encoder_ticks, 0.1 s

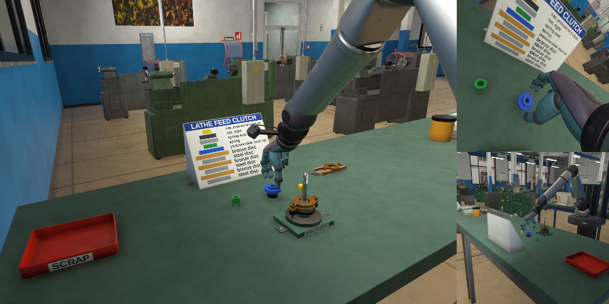R joints 4 37 -10 94 3 12 7, 639 -114 56, 0 0 -100, 95 -33 0, 56, tips 15 11 124, 23 82 125, 6 82 125, -10 40 66, -21 39 60. Torso joints 681. Base. Camera 73 385 395, 80 -50 -32, -54 -84 -3
2093,2474,1936,3121,2080,2183,2125,56,15,11,124,23,82,125,6,82,125,-10,40,66,-21,39,60,681,0,0,2048

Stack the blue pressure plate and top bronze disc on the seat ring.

2093,2478,1936,3122,2080,2177,2125,56,15,11,124,23,83,125,6,83,125,-10,40,66,-21,39,60,681,0,0,2048
